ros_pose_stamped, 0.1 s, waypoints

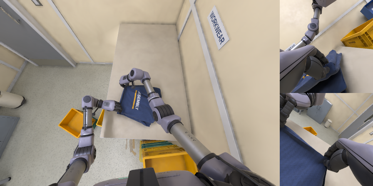R 577 79 94, -1 -3 -100, 26 96 -3, 0, tips 13 46 121, 21 57 126, 5 57 126, -11 50 122, -29 51 109. L 371 143 93, -13 -53 -84, 23 80 -55, 0, tips 15 -46 121, 22 -61 127, 5 -60 126, -11 -53 122, -29 -53 110. Base. Camera 216 -6 834, 36 -4 -93, -11 -99 0
right_pose: {position: {x: 0.5769, y: 0.0786, z: 0.0936}, orientation: {x: -0.132, y: -0.991, z: 0.013, w: 0.002}}
right_gripper: {position: 0.0000}
right_thumb: {thumb_x: 0.0134, thumb_y: 0.0464, thumb_z: 0.1212}
right_index: {index_x: 0.0213, index_y: 0.0567, index_z: 0.1255}
right_middle: {middle_x: 0.0050, middle_y: 0.0565, middle_z: 0.1256}
right_ring: {ring_x: -0.0110, ring_y: 0.0495, ring_z: 0.1219}
right_little: {little_x: -0.0288, little_y: 0.0508, little_z: 0.1094}
left_pose: {position: {x: 0.3713, y: 0.1426, z: 0.0929}, orientation: {x: -0.130, y: -0.949, z: 0.286, w: 0.029}}
left_gripper: {position: 0.0000}
left_thumb: {thumb_x: 0.0147, thumb_y: -0.0455, thumb_z: 0.1210}
left_index: {index_x: 0.0216, index_y: -0.0609, index_z: 0.1265}
left_middle: {middle_x: 0.0050, middle_y: -0.0600, middle_z: 0.1263}
left_ring: {ring_x: -0.0113, ring_y: -0.0529, ring_z: 0.1222}
left_little: {little_x: -0.0292, little_y: -0.0525, little_z: 0.1097}
base: {forward: 0.0000, left: 0.0000, turn_left: 0.000}

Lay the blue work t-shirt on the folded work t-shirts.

right_pose: {position: {x: 0.5781, y: 0.0850, z: 0.0823}, orientation: {x: -0.131, y: -0.991, z: 0.008, w: -0.002}}
right_thumb: {thumb_x: 0.0207, thumb_y: 0.0798, thumb_z: 0.0995}
right_index: {index_x: 0.0194, index_y: 0.0339, index_z: 0.1140}
right_middle: {middle_x: 0.0050, middle_y: 0.0426, middle_z: 0.1190}
right_ring: {ring_x: -0.0110, ring_y: 0.0494, ring_z: 0.1219}
right_little: {little_x: -0.0290, little_y: 0.0507, little_z: 0.1094}
left_pose: {position: {x: 0.3732, y: 0.1479, z: 0.0822}, orientation: {x: -0.130, y: -0.950, z: 0.284, w: 0.028}}
left_thumb: {thumb_x: 0.0213, thumb_y: -0.0781, thumb_z: 0.1001}
left_index: {index_x: 0.0196, index_y: -0.0333, index_z: 0.1135}
left_middle: {middle_x: 0.0050, middle_y: -0.0452, middle_z: 0.1187}
left_ring: {ring_x: -0.0105, ring_y: -0.0452, ring_z: 0.1186}
left_little: {little_x: -0.0295, little_y: -0.0528, little_z: 0.1096}
